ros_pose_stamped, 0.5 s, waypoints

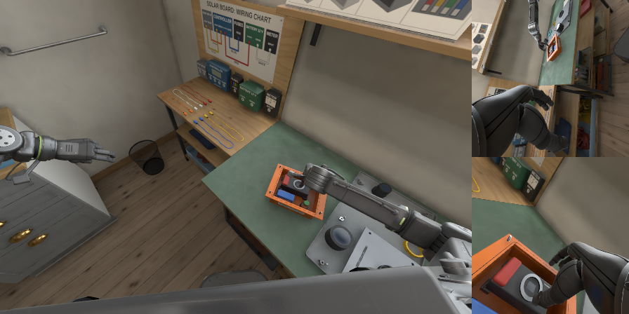R 465 -315 922, 7 1 -100, 84 -54 6, 38, tips 13 5 106, 13 72 106, 6 38 53, -9 36 47, -19 35 43. L 497 402 1091, 42 3 -91, -9 100 -1, 56, tips 13 -5 105, 20 -74 106, 5 -74 106, -8 -34 55, -18 -33 50. Base. Head -5 52. Camera 128 -5 1535, 61 -5 -79, -9 -100 0
right_pose: {position: {x: 0.4646, y: -0.3147, z: 0.9224}, orientation: {x: 0.878, y: 0.478, z: 0.034, w: 0.013}}
right_gripper: {position: 0.0377}
right_thumb: {thumb_x: 0.0128, thumb_y: 0.0049, thumb_z: 0.1055}
right_index: {index_x: 0.0129, index_y: 0.0724, index_z: 0.1063}
right_middle: {middle_x: 0.0055, middle_y: 0.0378, middle_z: 0.0535}
right_ring: {ring_x: -0.0090, ring_y: 0.0360, ring_z: 0.0475}
right_little: {little_x: -0.0185, little_y: 0.0352, little_z: 0.0432}
left_pose: {position: {x: 0.4966, y: 0.4020, z: 1.0907}, orientation: {x: -0.043, y: 0.975, z: 0.007, w: 0.217}}
left_gripper: {position: 0.0561}
left_thumb: {thumb_x: 0.0128, thumb_y: -0.0051, thumb_z: 0.1046}
left_index: {index_x: 0.0201, index_y: -0.0737, index_z: 0.1058}
left_middle: {middle_x: 0.0053, middle_y: -0.0739, middle_z: 0.1056}
left_ring: {ring_x: -0.0085, ring_y: -0.0337, ring_z: 0.0554}
left_little: {little_x: -0.0183, little_y: -0.0327, little_z: 0.0504}
base: {forward: 0.0000, left: 0.0000, turn_left: 0.000}
head: {pan: -0.088, tilt: 0.911}

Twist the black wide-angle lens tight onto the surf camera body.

right_pose: {position: {x: 0.4378, y: -0.5003, z: 0.9444}, orientation: {x: 0.947, y: 0.267, z: 0.110, w: 0.143}}
right_gripper: {position: 0.0454}
right_thumb: {thumb_x: 0.0128, thumb_y: -0.0001, thumb_z: 0.1045}
right_index: {index_x: 0.0128, index_y: 0.0793, index_z: 0.1051}
right_middle: {middle_x: 0.0055, middle_y: 0.0366, middle_z: 0.0624}
right_ring: {ring_x: -0.0086, ring_y: 0.0339, ring_z: 0.0536}
right_little: {little_x: -0.0182, little_y: 0.0334, little_z: 0.0478}
left_pose: {position: {x: 0.4962, y: 0.4014, z: 1.0912}, orientation: {x: -0.043, y: 0.975, z: 0.007, w: 0.218}}
left_gripper: {position: 0.0564}
left_thumb: {thumb_x: 0.0128, thumb_y: -0.0054, thumb_z: 0.1046}
left_index: {index_x: 0.0201, index_y: -0.0739, index_z: 0.1058}
left_middle: {middle_x: 0.0054, middle_y: -0.0741, middle_z: 0.1056}
left_ring: {ring_x: -0.0085, ring_y: -0.0337, ring_z: 0.0551}
left_little: {little_x: -0.0181, little_y: -0.0327, little_z: 0.0504}
base: {forward: 0.0000, left: 0.0001, turn_left: 0.000}
